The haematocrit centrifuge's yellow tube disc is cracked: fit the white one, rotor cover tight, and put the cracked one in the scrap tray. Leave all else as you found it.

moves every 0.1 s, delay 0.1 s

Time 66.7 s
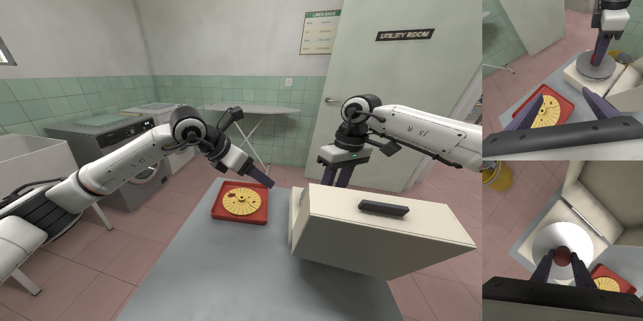C530 R569590340500600500404500471043e603534275 L514574349558571540556500417101e412558297

hold
R499502499
hold
hold
R499502499499522500500e499497500
R499502499499545500500
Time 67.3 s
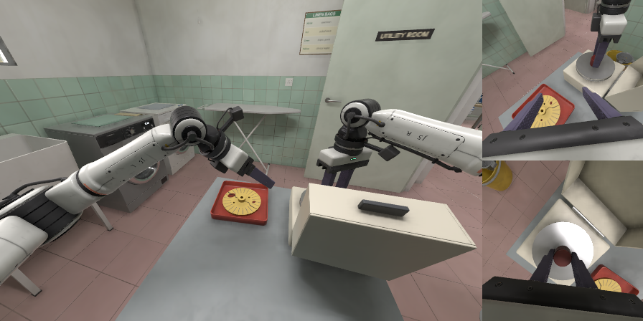C530 R569592340500600500403500475043e604535275 L514574349558571540556500417101e412558297

R499502499500554500500
R499502499500554500500
R499502499500554501500
R499502500500555501500
R499502500500555501500e499497501
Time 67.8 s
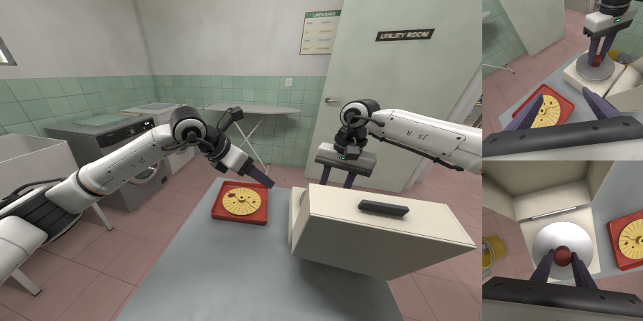C530 R569592340501600500427500569043e604534274 L514574349558571540556500417101e412558297

R499502500500554501500
R499502500500554501500
R499502500500555501500
R499502500500555501500
R499502500500554500500 L500500500
